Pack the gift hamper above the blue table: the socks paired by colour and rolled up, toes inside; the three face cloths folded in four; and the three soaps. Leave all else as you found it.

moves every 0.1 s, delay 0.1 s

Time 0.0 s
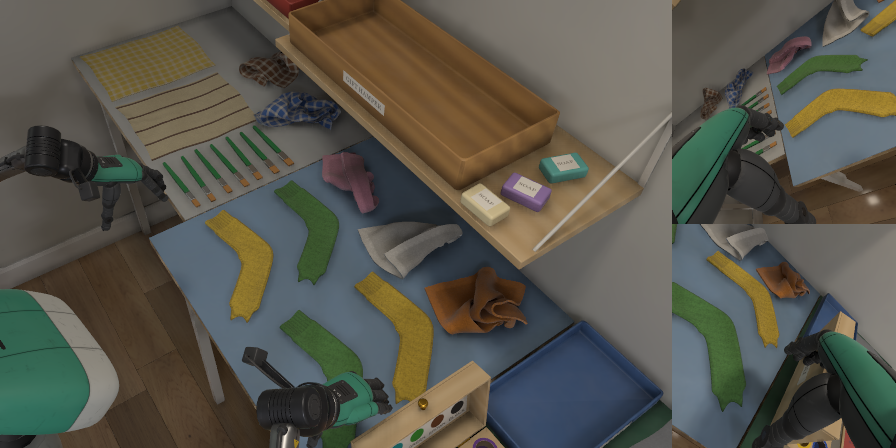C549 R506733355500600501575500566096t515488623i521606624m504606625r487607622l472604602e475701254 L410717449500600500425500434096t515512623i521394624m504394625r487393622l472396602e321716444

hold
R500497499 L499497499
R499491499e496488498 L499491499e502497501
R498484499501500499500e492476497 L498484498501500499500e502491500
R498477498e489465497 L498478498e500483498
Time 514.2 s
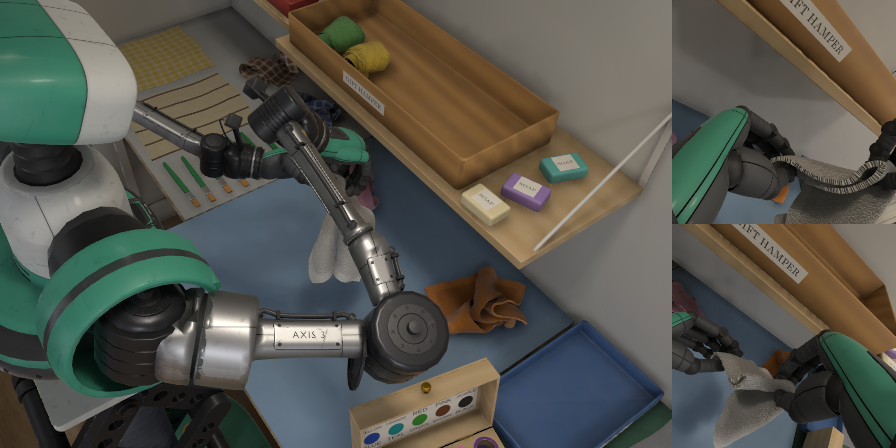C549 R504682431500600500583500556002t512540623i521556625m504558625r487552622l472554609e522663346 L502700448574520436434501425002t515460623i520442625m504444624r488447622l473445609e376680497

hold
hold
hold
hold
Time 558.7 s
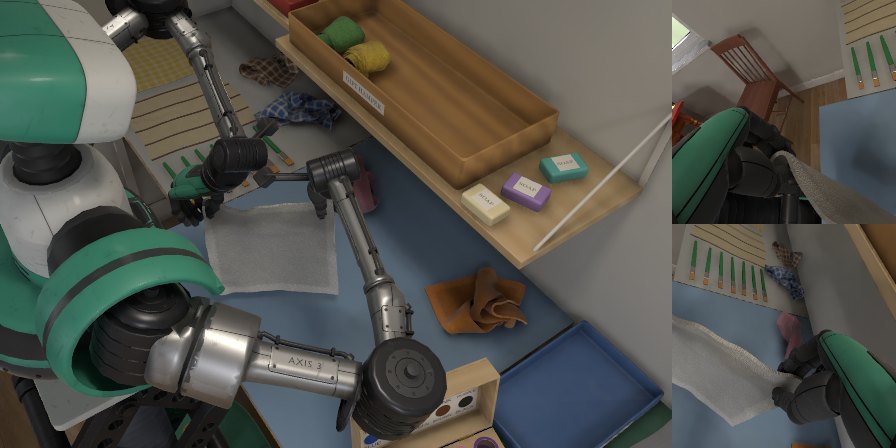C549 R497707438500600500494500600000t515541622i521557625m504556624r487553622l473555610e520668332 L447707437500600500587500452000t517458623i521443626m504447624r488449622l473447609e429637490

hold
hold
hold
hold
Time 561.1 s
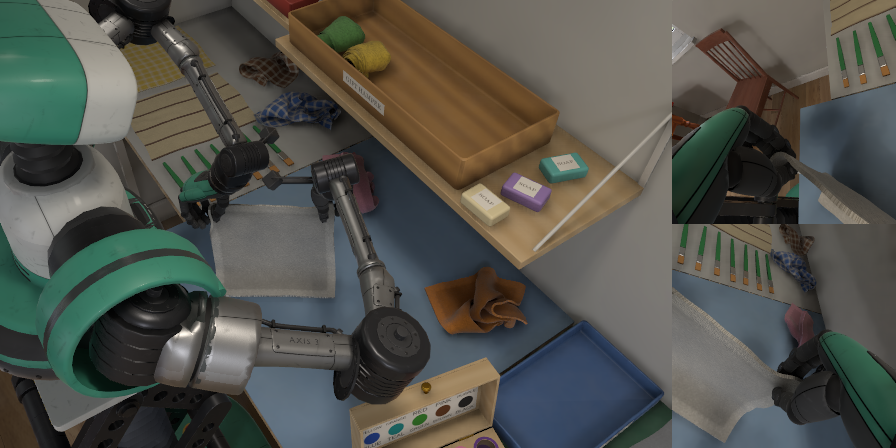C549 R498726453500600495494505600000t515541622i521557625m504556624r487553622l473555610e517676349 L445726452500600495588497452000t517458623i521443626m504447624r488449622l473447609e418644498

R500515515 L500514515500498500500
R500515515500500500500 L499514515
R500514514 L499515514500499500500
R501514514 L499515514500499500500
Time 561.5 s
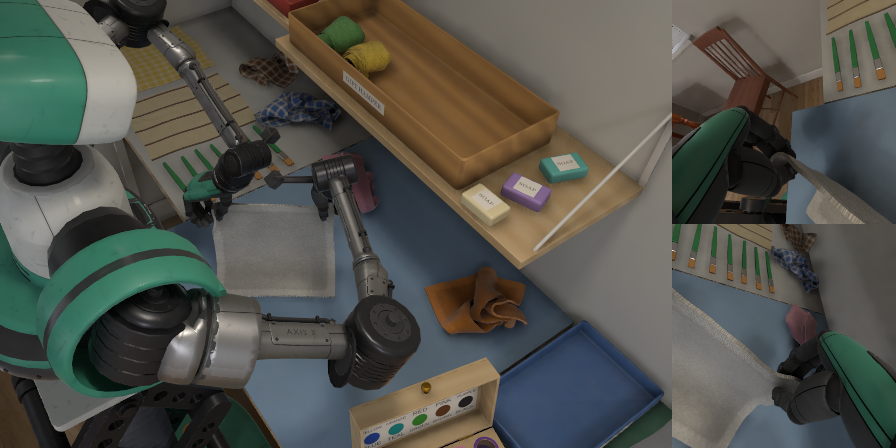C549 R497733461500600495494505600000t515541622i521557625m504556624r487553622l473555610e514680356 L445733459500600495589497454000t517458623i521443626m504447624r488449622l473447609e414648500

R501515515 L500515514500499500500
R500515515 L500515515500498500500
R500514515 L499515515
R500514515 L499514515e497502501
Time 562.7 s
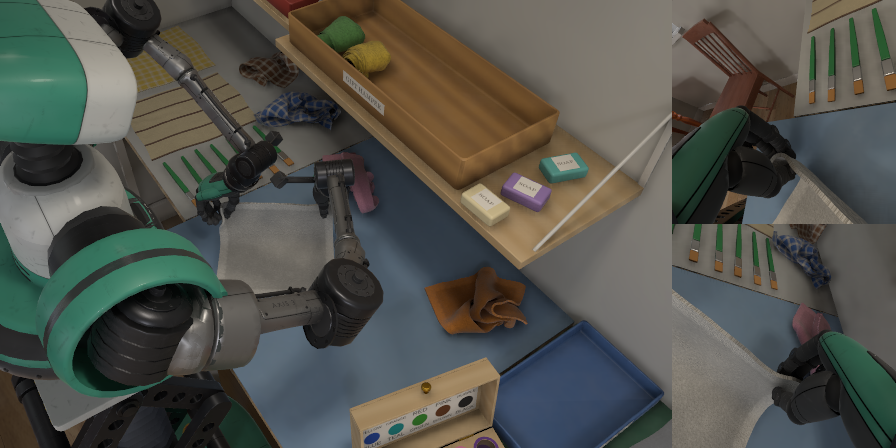C549 R497751478500600495494505600000t515541622i521557625m504556624r487553622l473555610e504684374 L445751477500600494591498459000t517458623i521443626m504447624r488449622l473447609e410654501

hold
hold
hold
hold
hold
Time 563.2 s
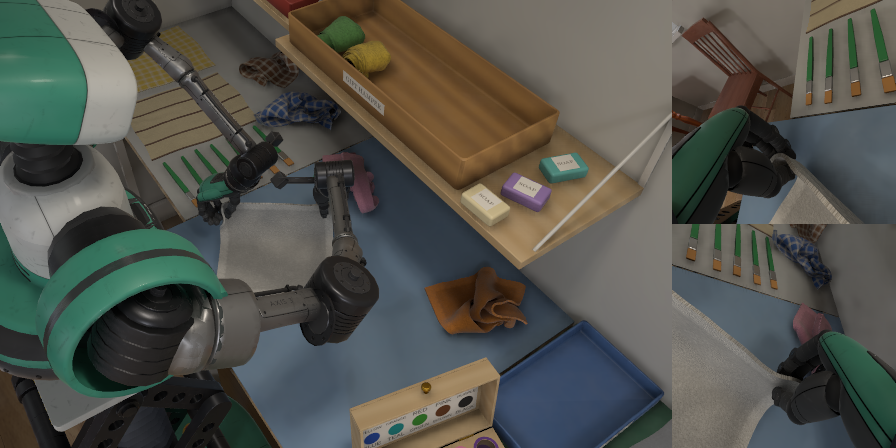C549 R497752479500600495494505600000t515541622i521557625m504556624r487553622l473555610e503685375 L445752478500600495591498459000t517458623i521443626m504447624r488449622l473447609e410654501

R500497496501500500500 L499497496
R500494492502500500500 L500494492501500500500
R500491488503501500500 L500490487503501500500
R501489484504501500500 L500489484504501500500
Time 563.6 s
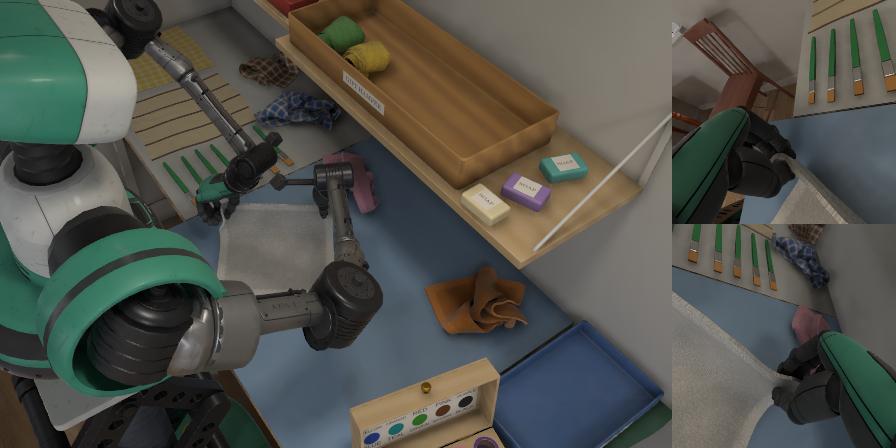C549 R497750477500600498495502600000t515541622i521557625m504556624r487553622l473555610e506685371 L445750475500600497591499459000t517458623i521443626m504447624r488449622l473447609e411653500

R500490482504500500500 L500490482505501500500
R500492481504500500500 L500492482505501500500
R500495481505500500500 L500495481504502500500
R500497481505500500500 L500498481504502500500
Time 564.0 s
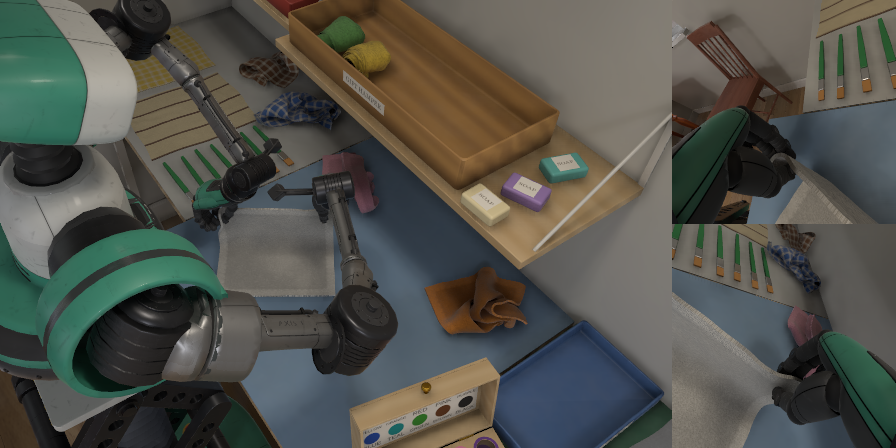C549 R497747470500600503495497600000t515541622i521557625m504556624r487553622l473555610e509686363 L445747469500600503590501457000t517458623i521443626m504447624r488449622l473447609e415653499

R500500480505500500500 L500500480505502500500
R500501479506500501500 L500501480506502500500e522504488
R500503479506500501500 L500502480506502500500
R500503480506500500500 L500503480506502501500
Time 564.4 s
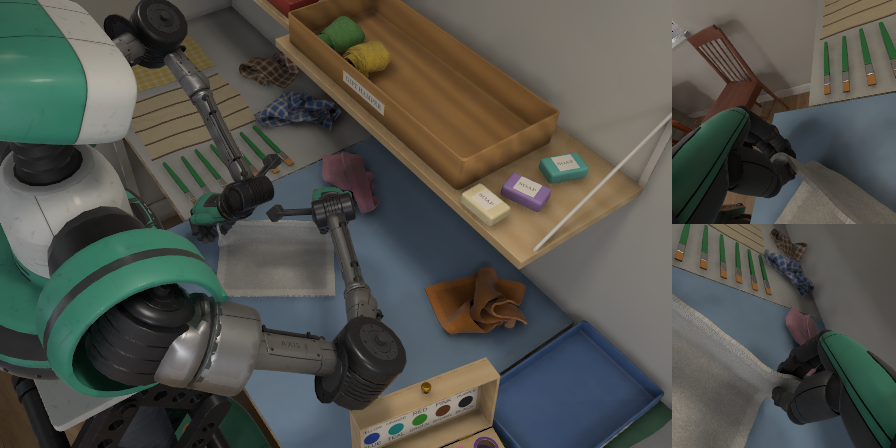C549 R497747462500599512495488599000t515542622i521557625m504556624r487553622l473555610e511687351 L445747461500599511589505455000t517458623i521443626m504447624r488449622l473447609e423655495

R500504481506500500500 L500504481506502501500
R500505481506499500500 L500505482506502500500
R500508482506499500500 L500508483506502500500
R500511484506500501500 L500510484507503501500
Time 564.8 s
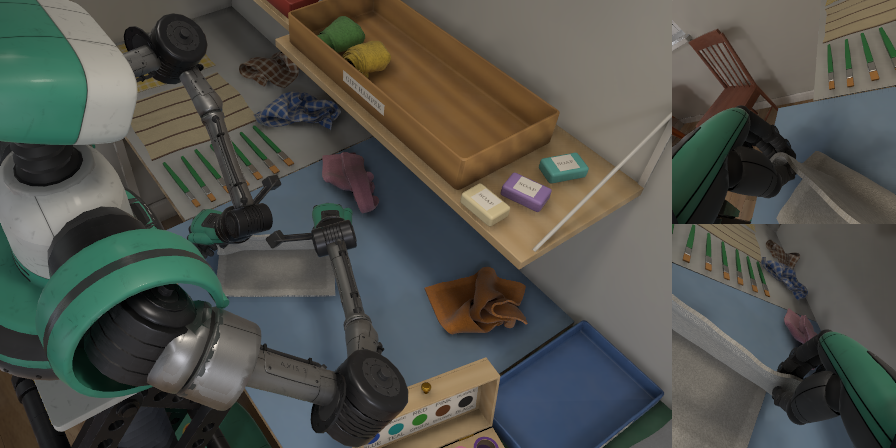C549 R498750454501598522494478597000t515542622i521558625m504556624r487553622l473555610e510690338 L445749452500598521587510452000t517458623i521443626m504447624r488449622l473447609e434660487

R500511488505500501500 L500510487505502501500
R500508491504500500500 L500508491504501500500
Rt501510497 L500504496
R499501499501500500500
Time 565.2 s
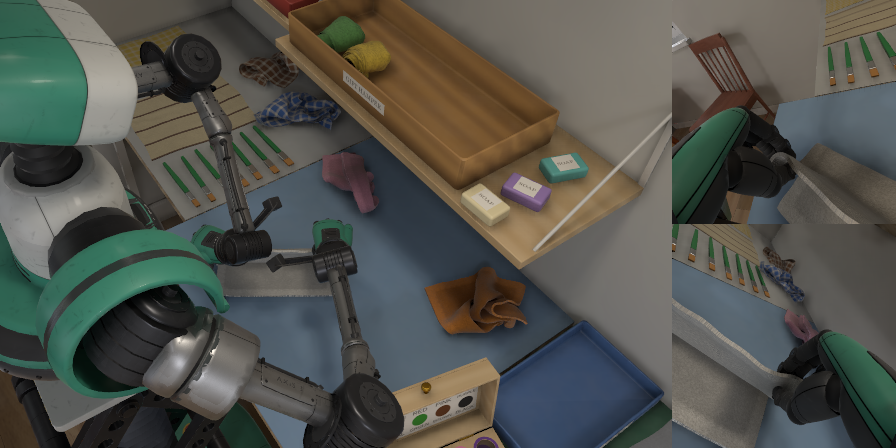C549 R498753450500596527495473596000t515542622i521558625m504556624r487553622l473555610e509692332 L446753449499596527586514451000t517458623i521443626m504447624r488449622l473447609e438665482

L500500500
Rr500499500l500499500
hold
Ri499490497
hold
Rt501510496 L500500500500501500500
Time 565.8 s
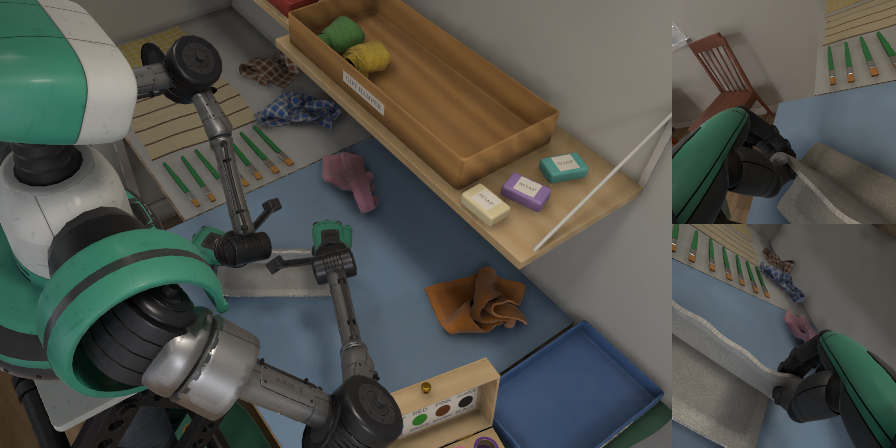C549 R498753450500596528495473596000t515542623i521558626m504556624r487552622l473554610e509692332 L446753448500596527586514451000t517458623i521443626m504447624r488449622l473447609e438665482

R501502498501500500500m501497499 L500502498501501500500
R501504496502500500500 L500504496502501501500
R501507493503500500500 L501508493504502501500
R502510491505500501500 L501511491505503501500
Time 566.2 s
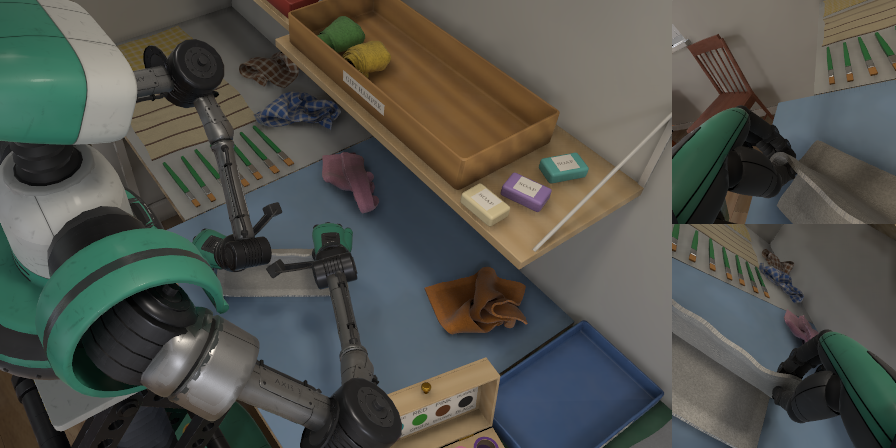C549 R498755448500595530495470595000t515542623i521558626m504556625r487552622l473554610e508692330 L446755447499595530585516450000t517458623i521443626m504447624r488449622l473447609e440667479

R502512490505500501500 L501512490505504501500
R501512490505500500500 L501512491505504501500
R500513491505500500500 L500513492505503501500
R500513493505500500500 L500513493504503501500
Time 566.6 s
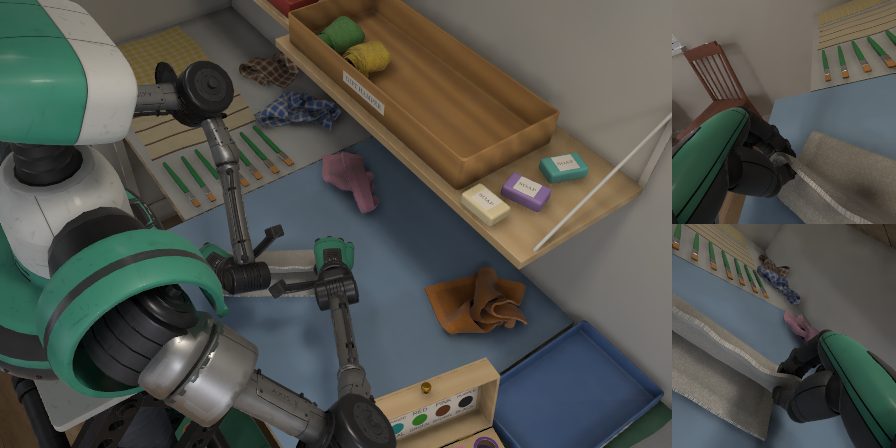C549 R498760444499593537495463593000t515542623i521558626m505556625r487552622l473554610e506694326 L446760443499593537582522447000t517458623i521443626m504447624r488449622l473447609e444673471

R500511495503500500500 L500511494503502500500
R500508496502500500500 L500508495502501500500
R500505497 L500504498501501500500
hold
